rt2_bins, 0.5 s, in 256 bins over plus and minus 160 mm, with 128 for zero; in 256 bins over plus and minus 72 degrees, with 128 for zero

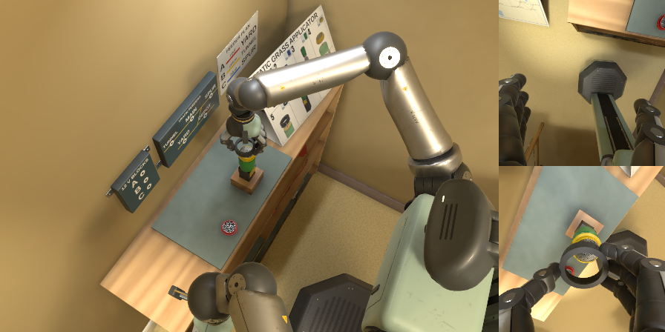R 584 -193 248, 0 -1 -100, -85 -53 1, 53, tips 0 -33 145, 23 30 146, 0 37 147, -23 29 146. L 408 262 346, 0 0 -100, 0 -100 0, 126, tips 0 76 145, 23 -74 147, 0 -74 147, -23 -74 147. Base. Camera 300 349 1234, 21 -43 -88, -90 -44 0

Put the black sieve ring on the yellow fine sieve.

0 125 121 115 128 128 143 178 128 128 128 128 128 128 128 128 128 128 128 128 128 128 128 128 128 128 0 128 128 128 128 128 128 128 128 128 128 128 128 128 128 128
